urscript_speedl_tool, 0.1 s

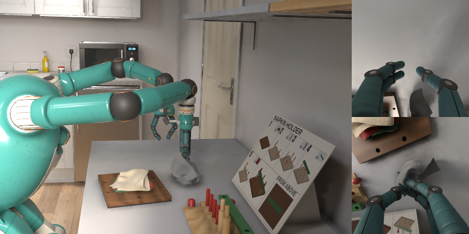R 47 443 1385, 0 100 -1, -1 1 100, 0, tips 0 -15 144, 12 -2 145, -12 -2 146. L -40 451 1633, 0 100 1, 99 0 15, 24, tips 0 21 145, 12 -20 146, -12 -20 146. Base. Camera 559, 1 22 98, 100 -3 0

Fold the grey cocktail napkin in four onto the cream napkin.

speedl(in_tool([0.023, -0.036, 0.002, -0.20, 0.03, 0.35]), a=5) # right
rq_move(255) # right
set_thumb([0.000, 0.000, 0.000]) # right
set_index([0.000, 0.000, 0.000]) # right
set_middle([0.000, 0.000, 0.000]) # right
speedl(in_tool([-0.079, 0.029, 0.011, 0.00, 0.00, 0.70]), a=5) # left
rq_move(202) # left
set_thumb([0.000, 0.021, -0.002]) # left
set_index([0.000, -0.015, -0.006]) # left
set_middle([0.000, -0.017, -0.007]) # left
set_base([0.000, 0.000, 0.00])
